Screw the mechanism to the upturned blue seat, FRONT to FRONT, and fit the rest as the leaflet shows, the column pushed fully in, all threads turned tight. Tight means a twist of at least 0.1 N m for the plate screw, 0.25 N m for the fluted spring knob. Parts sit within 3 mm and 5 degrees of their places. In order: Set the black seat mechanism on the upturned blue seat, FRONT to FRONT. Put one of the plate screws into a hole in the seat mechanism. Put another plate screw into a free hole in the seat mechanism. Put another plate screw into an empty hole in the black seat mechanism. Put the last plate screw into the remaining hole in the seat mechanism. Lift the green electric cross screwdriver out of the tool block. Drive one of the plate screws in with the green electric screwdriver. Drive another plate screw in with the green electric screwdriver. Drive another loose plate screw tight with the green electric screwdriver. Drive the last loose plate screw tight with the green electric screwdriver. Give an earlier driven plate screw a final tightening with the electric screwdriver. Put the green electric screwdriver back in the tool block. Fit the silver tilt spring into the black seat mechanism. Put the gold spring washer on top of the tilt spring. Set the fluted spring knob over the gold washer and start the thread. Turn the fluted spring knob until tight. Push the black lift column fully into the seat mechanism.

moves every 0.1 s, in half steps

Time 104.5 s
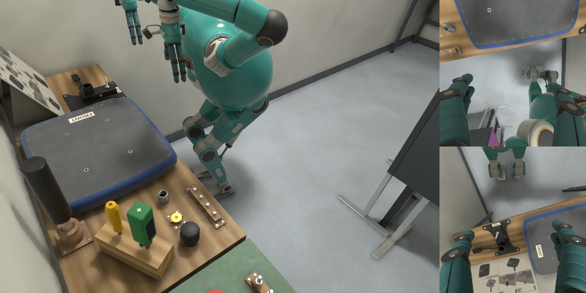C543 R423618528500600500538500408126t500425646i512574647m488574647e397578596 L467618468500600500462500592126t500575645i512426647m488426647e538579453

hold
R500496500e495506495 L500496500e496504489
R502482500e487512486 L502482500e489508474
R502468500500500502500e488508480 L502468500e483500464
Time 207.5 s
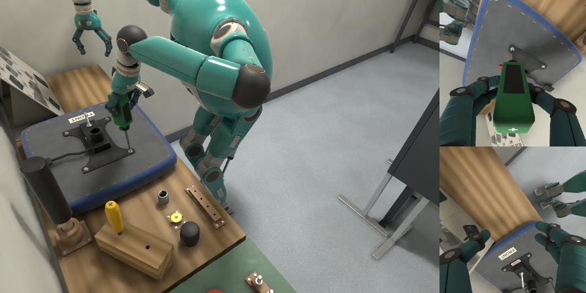C543 R385634521500600501600500503075t500453645i512546647m488546646e379583595 L433632427468594513455497411035t500527645i512474646m488474646e519587390

hold
hold
L502510498
hold
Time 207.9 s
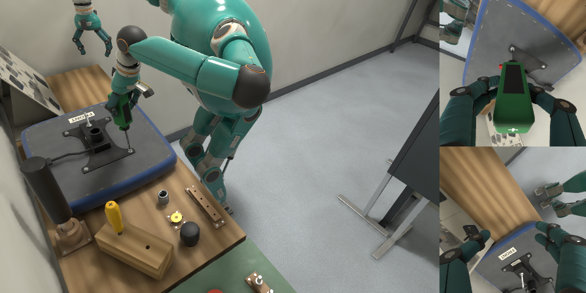C543 R385634521500600501600500503075t500453645i512546647m488546646e379584595 L433632427468594513455497411035t500527645i512474646m488474646e520587390

hold
hold
hold
L500508500500502500500
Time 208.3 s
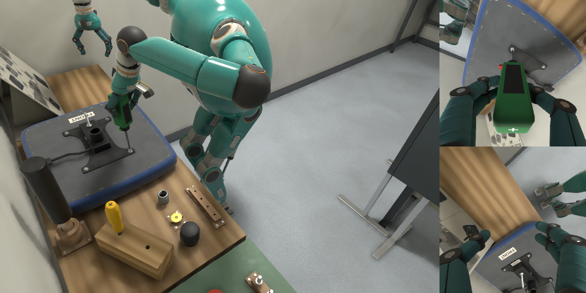C543 R385634521500600501600500503075t500453645i512546647m488546646e379584595 L433633427468594513455498411035t500527645i512474646m488474646e520587390

hold
hold
hold
hold
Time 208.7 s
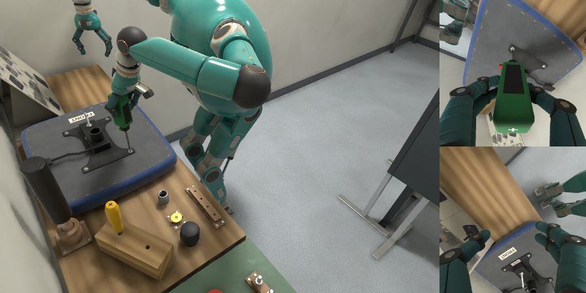C543 R385634521500600501600500503075t500453645i512546647m488546646e379584595 L433633427468594514454498411035t500527645i512474646m488474646e520587390

L502508500
hold
hold
L500510498
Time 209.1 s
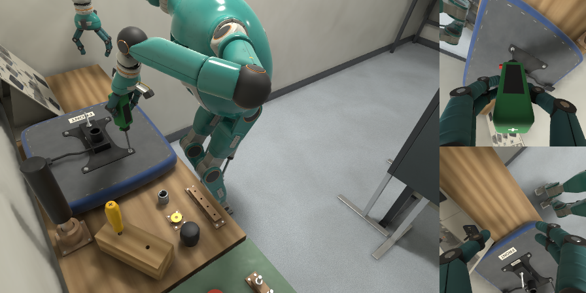C543 R385634521500600501600500503075t500453645i512546647m488546646e379584595 L433633427468594514454497411035t500527645i512474646m488474646e520587390

hold
hold
hold
hold
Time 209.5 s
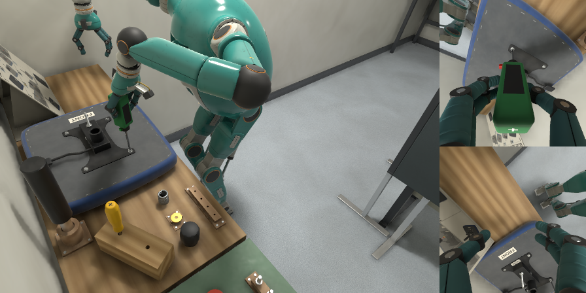C543 R385634521500600501600500503075t500453645i512546647m488546646e379584595 L433633427468594514454498411035t500527645i512474646m488474646e520587390

hold
hold
hold
L502510500
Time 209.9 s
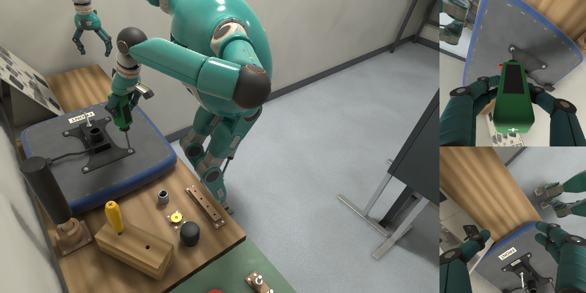C543 R385634521500600501600500503075t500453645i512546647m488546646e379584595 L433633427468594514454498411035t500527645i512474646m488474646e520587390

hold
hold
hold
hold
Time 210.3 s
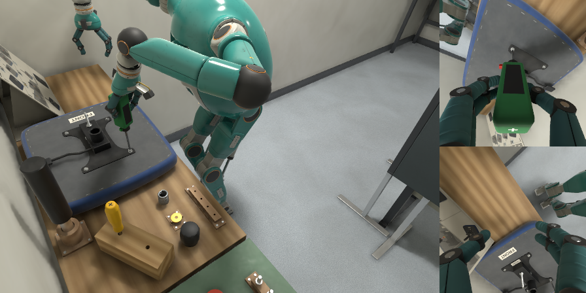C543 R385634521500600501600500503075t500453645i512546647m488546646e379584595 L433633427468594514454497411035t500527645i512474646m488474646e520587390

hold
hold
hold
hold
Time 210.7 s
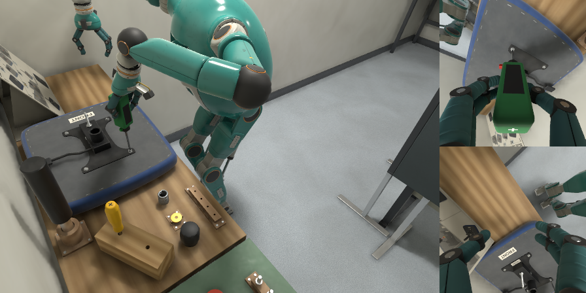C543 R385634521500600501600500503075t500453645i512546647m488546646e379584595 L433633427468594514454497411035t500527645i512474646m488474646e520587390

hold
hold
L500510500
hold
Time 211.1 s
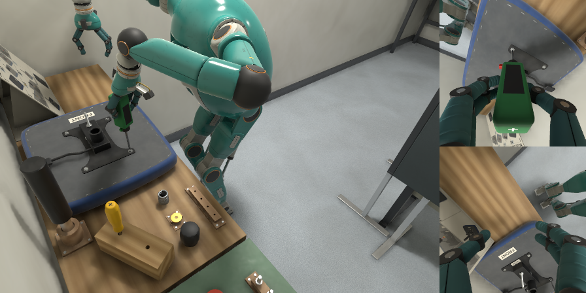C543 R385634521500600501600500503075t500453645i512546647m488546646e379583595 L433633427468594514454497411035t500527645i512474646m488474646e520587390

hold
hold
hold
hold
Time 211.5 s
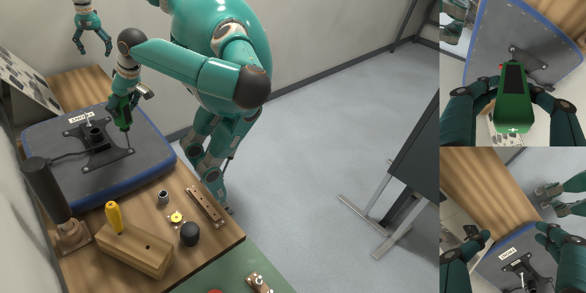C543 R385634521500600501600500503075t500453645i512546647m488546646e379584595 L433634427468594514454497411035t500527645i512474646m488474646e520587390

hold
hold
hold
hold
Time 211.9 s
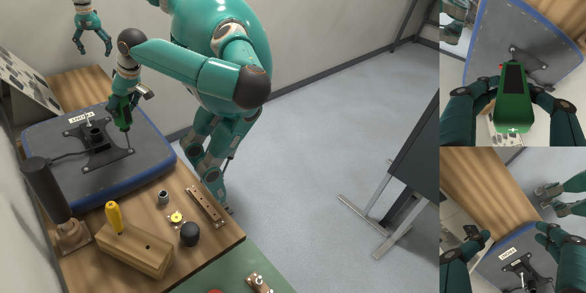C543 R385634521500600501600500503075t500453645i512546647m488546646e379584595 L433634427468594514454497411035t500527645i512474646m488474646e520588390

hold
hold
hold
hold
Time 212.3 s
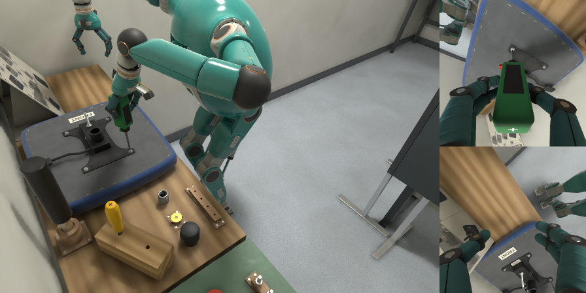C543 R385634521500600501600500503075t500453645i512546647m488546646e379583595 L433634427468594514454498411035t500527645i512474646m488474646e520588390

hold
hold
hold
hold
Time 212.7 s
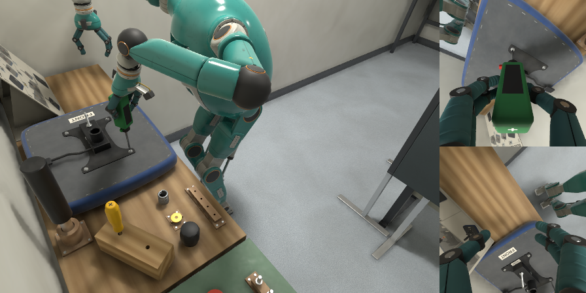C543 R385634521500600501600500503075t500453645i512546647m488546646e379583595 L433634427468594514456498410035t500526645i512473646m488474646e520588390

L502508500
hold
hold
hold
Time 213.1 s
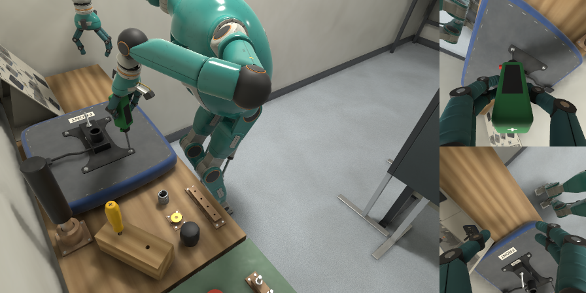C543 R385634521500600501600500503075t500453645i512546647m488546646e379583595 L433634427468594513456498410035t500526645i512473646m488474646e520587390

hold
hold
L502502500500500498500
L500498500500494498500
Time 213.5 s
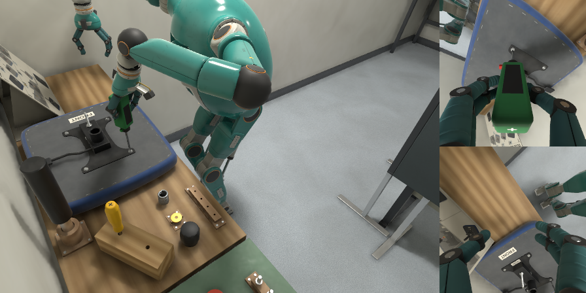C543 R385634521500600501600500503075t500453645i512546647m488546646e379584595 L433634427468594513457498410035t500526645i512473646m488474646e520587390

L500496500498492500500
L500492500498490502500
L500484500
L500476500
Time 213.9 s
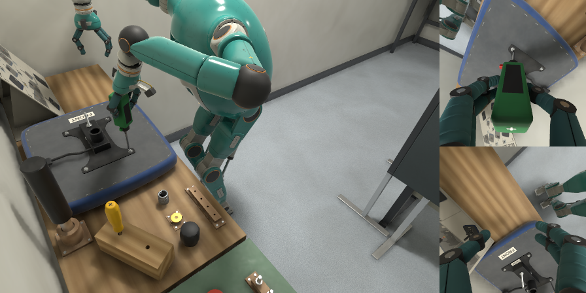C543 R385634521500600501600500503075t500453645i512546647m488546646e379583595 L433632427467594511462498407035t500526645i512474646m488474646e520587390

L493460503
L481446510500502500500
L459440518e433500498
L436442526500502500500e407502501
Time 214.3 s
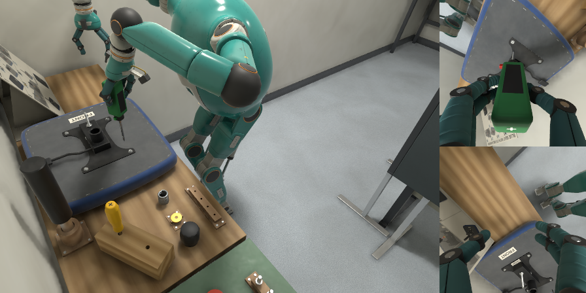C543 R386634521499600501600501503075t500453645i512546647m488546646e379583595 L428622429467594511462498408035t500526645i512474646m488474646e512586390

L418452532500504500500
L409468533500504500500
L403482535500504500500
L401496535500504500500
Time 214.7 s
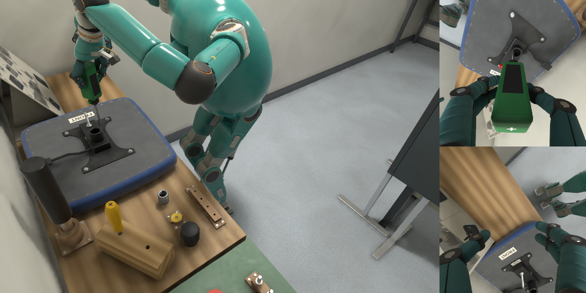C543 R385634521499600501600500503075t500453645i512546647m488546646e379583595 L408614437468594512459498409035t500526645i512474646m488474646e486588394

L400506533
L400516531498504502500
L404528528500504502500
L413536524500504502500
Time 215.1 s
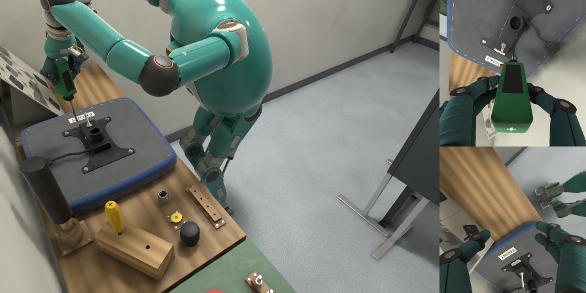C543 R385634521500600501600500503075t500453645i512546647m488546646e379584595 L386618444469594513456498410035t500526645i512474646m488474646e466590403

L428544520
L446548514500502502500
L467544508
L484536503
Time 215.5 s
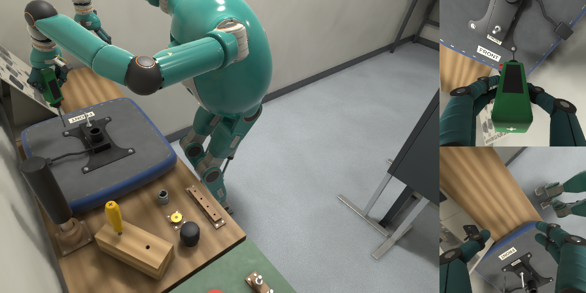C543 R385634521500600501600500503075t500453645i512546647m488546646e379584595 L374628447469594514455498411035t500526645i512474646m488474646e458594410

L494520501
hold
hold
L502500500
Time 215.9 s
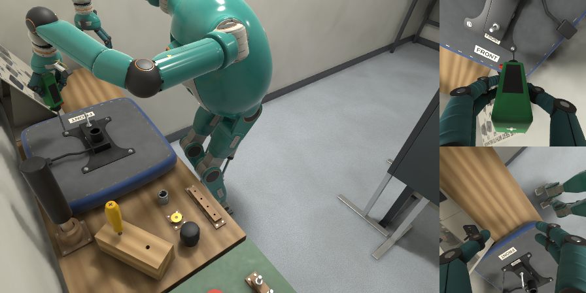C543 R385634521500600501600500503075t500453645i512546647m488546646e379584595 L373631447469594514455498411035t500526645i512474646m488474646e457596410

L502504500502502500500
L502504500
L502504500
L500504500
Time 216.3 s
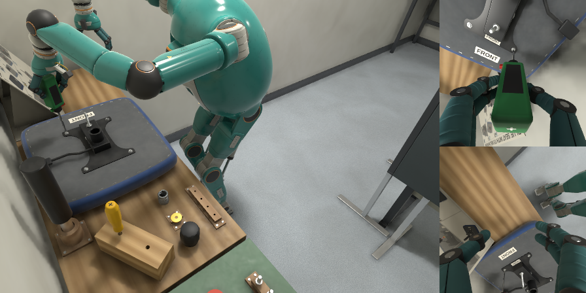C543 R385634521500600501600500503075t500453645i512546647m488546646e379584595 L373632447469594515454499411035t500526645i512474646m488474646e458597410

L500506500
L500506500
L500508500
L502508500
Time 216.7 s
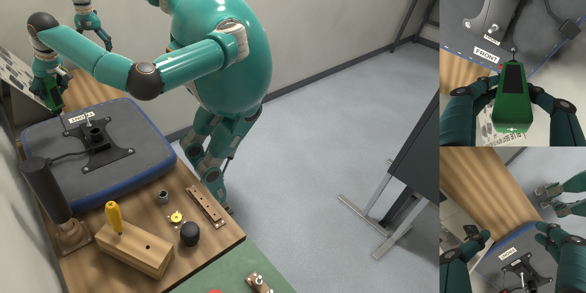C543 R385634521500600501600500503075t500453645i512546647m488546646e379584595 L373634447469594515454499411035t500526645i512474646m488474646e458597409

L502510500
L500512500
L500514500
hold
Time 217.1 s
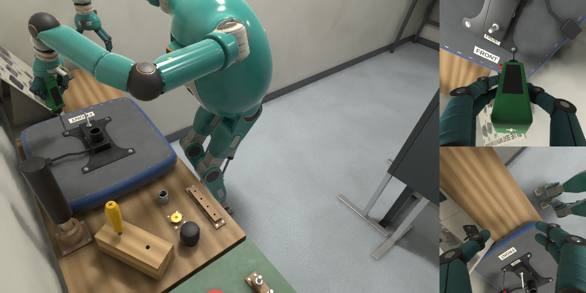C543 R386634521500600501600500503075t500453645i512546647m488546646e379584595 L373634448468594515454498411035t500526645i512474646m488474646e458598409

hold
hold
hold
hold
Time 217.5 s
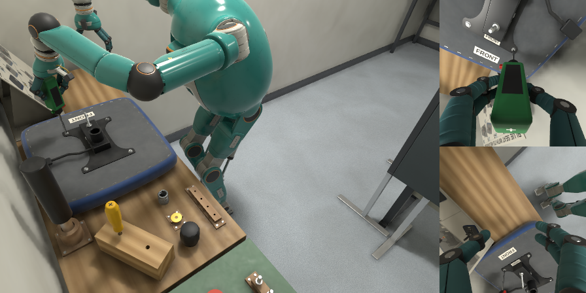C543 R386634521500600501600500503075t500453645i512546647m488546646e379584595 L373634448468594515454499411035t500526645i512473646m488474646e458598409

hold
hold
hold
hold
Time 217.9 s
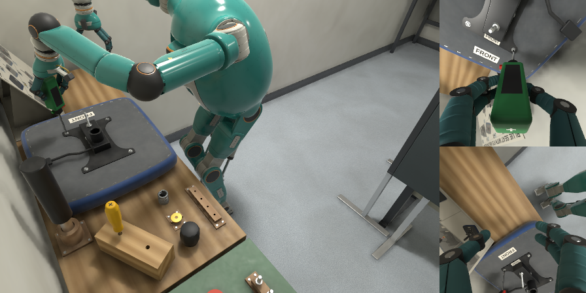C543 R386634521500600501600500503075t500453645i512546647m488546646e379584595 L373634447468594515455499411035t500526645i512473646m488474646e458598409

hold
L500512500500504498500
hold
L500506500500502498500
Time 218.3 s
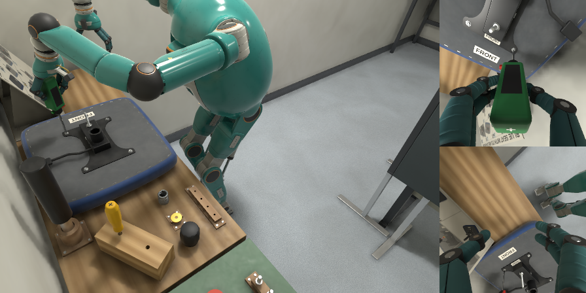C543 R386634521500600501600500503075t500453645i512546647m488546646e379584595 L373634447468594515456499410035t500526645i512473646m488474646e458598409

L502498500500498498500
L502494500498496500500
L500494502498492500500
L500486502
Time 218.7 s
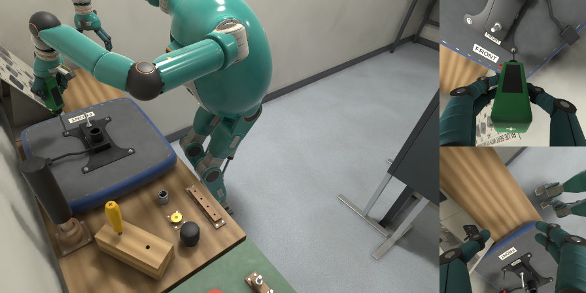C543 R385634521500600501600500503075t500453645i512546647m488546646e379584595 L373634447468594512462499408035t500526645i512473646m488474646e458597409

L502476500
L512472488
L529472472500500500500
L546472455
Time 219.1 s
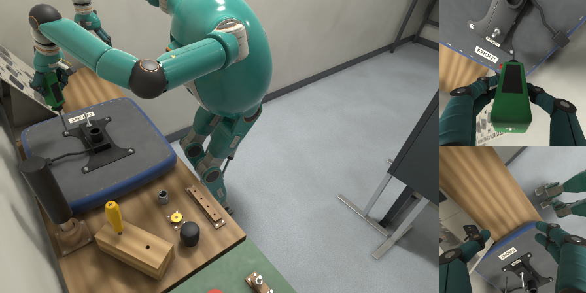C543 R385634521500600501600500503075t500453645i512546647m488546646e379584595 L378627443468594512462499408035t500526645i512473646m488473646e461595407

L560472442
L569474432
L572474428500502500500
L572476428
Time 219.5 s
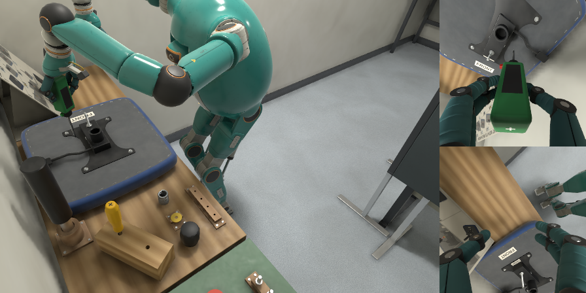C543 R385634521500600501600500503075t500453645i512546647m488546646e379584595 L393622428468594513461499408035t500526645i512473646m488473646e476593398

L572478428
L572480426500502498500
L571482424
L571484424
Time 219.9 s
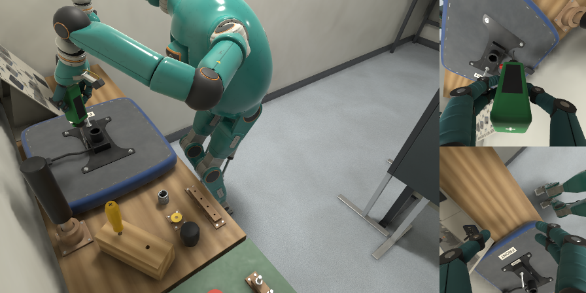C543 R385634521500600501600500503075t500453645i512546647m488546646e379584595 L409618411468594513460499408035t500526645i512473646m488473646e494590391

L571484424e579480489
L569486424500502500500t500469486m500528489e576478494
L569488424e571482499
L569490422e567484502
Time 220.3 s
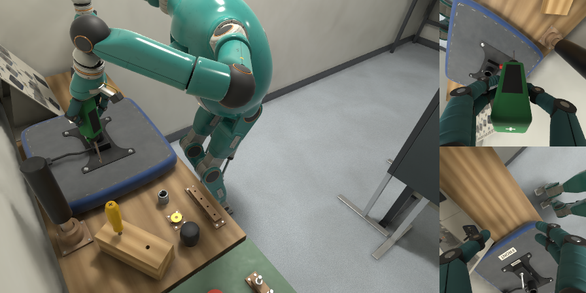C543 R385634521500600501600500503075t500453645i512546647m488546646e379584595 L424615394468594514459499409035t500526645i512473646m488474646e511587390

L568486420e564478506
L568496420500502498500
L566496418
L564496419
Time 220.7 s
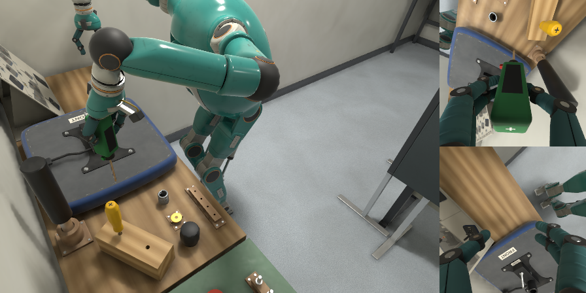C543 R385634521500600501600500503075t500453645i512546647m488546646e379583595 L440614376469594514458500409035t500526645i512473646m488474646e524583391

L564498419
L564504417500502500500
L561510415
L557516416
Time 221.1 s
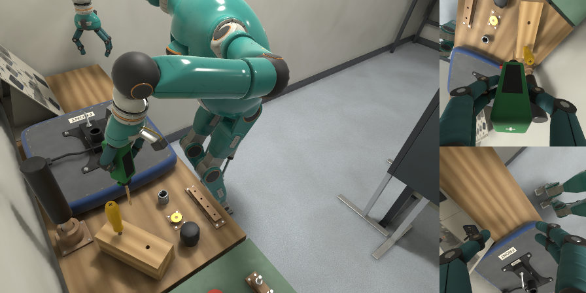C543 R385634521500600501600500503075t500453645i512546647m488546646e379583595 L454616358469594515457500410035t500526645i512473646m488474646e529581393

L554522419
L546530428
L536538442
L523542461
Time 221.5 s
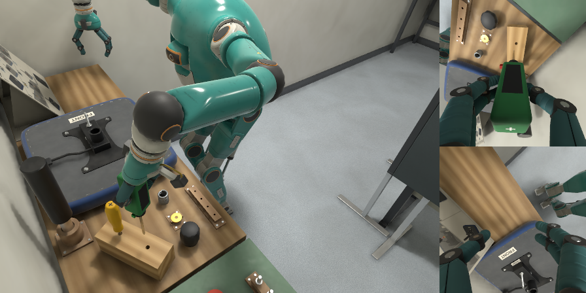C543 R385634521500600501600500503075t500453645i512546647m488546646e379583595 L463624343469594515457500410035t500526645i512473646m488474646e527584392

L512540477498502500500
L504526491
hold
hold
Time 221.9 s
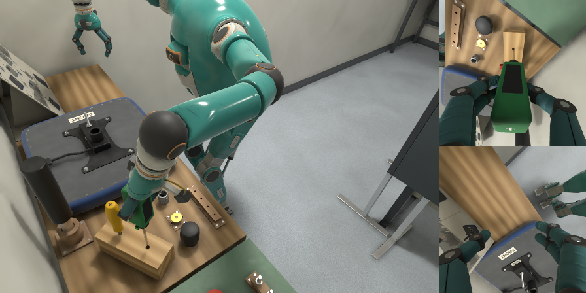C543 R385634521500600501600500503075t500453645i512546647m488546646e379583595 L464629341469594515456500410035t500526645i512473646m488474646e527586391

hold
hold
L498504500502498498500
L498510500504500497500
L498512500
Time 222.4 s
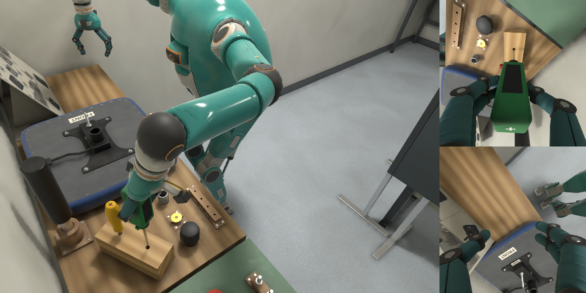C543 R385634521500600501600500503075t500453645i512546647m488546646e379583595 L464630341470594516457501410035t500526645i512473646m488474646e526587391

L498510500
L500510500
L500512500
L500518500
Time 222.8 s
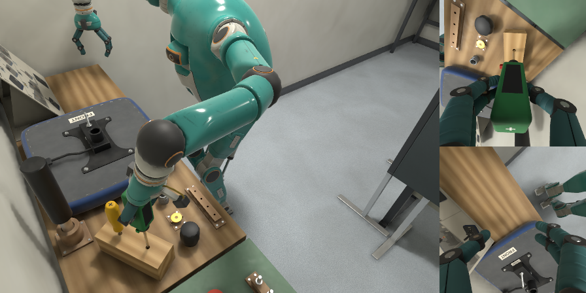C543 R385634521500600501600500503075t500453645i512546647m488546646e379583595 L463633341470594516456502410035t500526645i512473646m488474646e526588391

L500526500
L502536502
L502542500
L500542500
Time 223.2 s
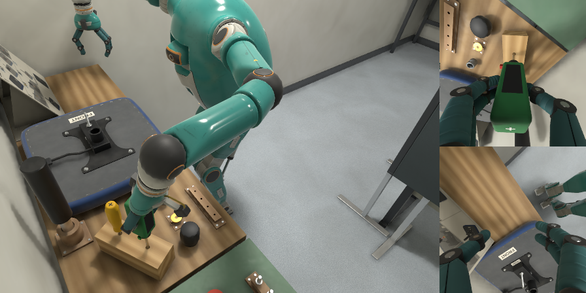C543 R385634521500600501600500503075t500453645i512546647m488546646e379583595 L464641341470594516456502410035t500526645i512473646m488474646e527590391

L500538500
L500528500
L500518500
hold
